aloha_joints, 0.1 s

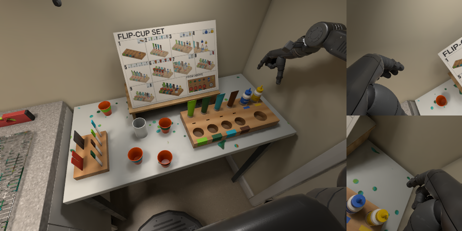R joints 105 76 -112 69 103 -51 -13, 499 -586 201, -5 -1 -100, 100 3 -5, 72, tips 15 -12 123, 16 106 124, 6 44 75, -10 40 66, -21 39 60. L joints 106 13 -55 61 56 -104 38, 582 92 513, 0 0 -100, -100 0 0, 96, tips 15 12 123, 21 -106 124, 4 -106 125, -13 -107 122, -28 -104 102. Torso joints 350. Base. Head -17 50. Camera 70 -26 617, 61 -19 -77, -29 -96 0
[1.856, 0.219, -0.953, 1.072, 0.983, -1.822, 0.664, 1.00, 0.015, 0.012, 0.123, 0.021, -0.106, 0.124, 0.004, -0.106, 0.125, -0.013, -0.107, 0.122, -0.028, -0.104, 0.102, 1.841, 1.329, -1.947, 1.199, 1.795, -0.892, -0.230, 0.75, 0.015, -0.012, 0.123, 0.016, 0.106, 0.124, 0.006, 0.044, 0.075, -0.010, 0.040, 0.066, -0.021, 0.039, 0.060, 0.350, 0.000, 0.000, 0.000, -0.298, 0.872]

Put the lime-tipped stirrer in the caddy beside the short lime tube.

[1.856, 0.219, -0.953, 1.072, 0.983, -1.822, 0.664, 1.00, 0.015, 0.012, 0.123, 0.021, -0.106, 0.124, 0.004, -0.106, 0.125, -0.013, -0.107, 0.122, -0.028, -0.104, 0.102, 1.843, 1.327, -1.946, 1.197, 1.795, -0.895, -0.230, 0.67, 0.015, -0.005, 0.125, 0.016, 0.098, 0.126, 0.006, 0.044, 0.075, -0.010, 0.040, 0.066, -0.021, 0.039, 0.060, 0.350, 0.000, 0.000, 0.000, -0.297, 0.870]
